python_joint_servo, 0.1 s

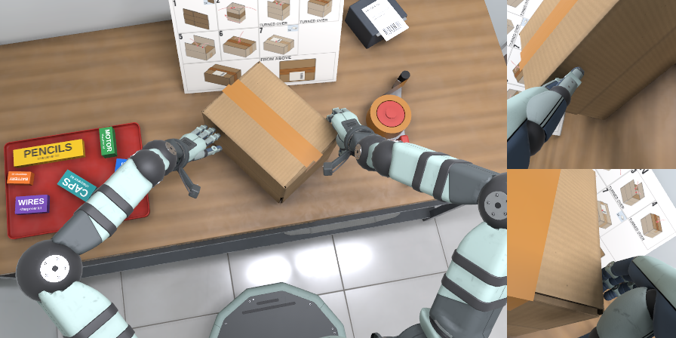R joints 135 25 22 112 23 12 -19, 545 -200 175, 1 0 -100, 100 8 1, 70, tips 12 -2 104, 18 80 105, 3 80 105, -10 81 102. L joints 116 31 53 94 41 -11 -67, 544 133 167, -13 13 -98, -71 68 19, 25, tips 47 -87 63, 22 -120 81, 3 -128 86, -15 -122 82. Torso joints 783. Base. Camera 231 59 1222, 25 -5 -97, -18 -98 1
right.servo_j([2.357, 0.432, 0.392, 1.950, 0.408, 0.212, -0.339])
right.gripper.move(0.070)
right.move_thumb(0.012, -0.002, 0.104)
right.move_index(0.018, 0.080, 0.105)
right.move_middle(0.003, 0.080, 0.105)
right.move_ring(-0.010, 0.081, 0.102)
left.servo_j([2.023, 0.546, 0.932, 1.637, 0.707, -0.196, -1.171])
left.gripper.move(0.025)
left.move_thumb(0.047, -0.087, 0.063)
left.move_index(0.022, -0.120, 0.081)
left.move_middle(0.003, -0.128, 0.086)
left.move_ring(-0.015, -0.122, 0.082)
torso.move(0.783)
base.move(0.000, 0.000, 0.000)

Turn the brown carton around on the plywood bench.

right.servo_j([2.386, 0.372, 0.430, 2.060, 0.531, 0.289, -0.100])
right.move_thumb(0.013, -0.002, 0.104)
right.move_index(0.018, 0.081, 0.105)
right.move_ring(-0.010, 0.080, 0.102)
left.servo_j([1.982, 0.457, 0.897, 1.410, 0.650, -0.372, -1.349])
left.move_thumb(0.046, -0.088, 0.063)
left.move_index(0.022, -0.121, 0.081)
left.move_middle(0.004, -0.129, 0.086)
left.move_ring(-0.015, -0.121, 0.082)
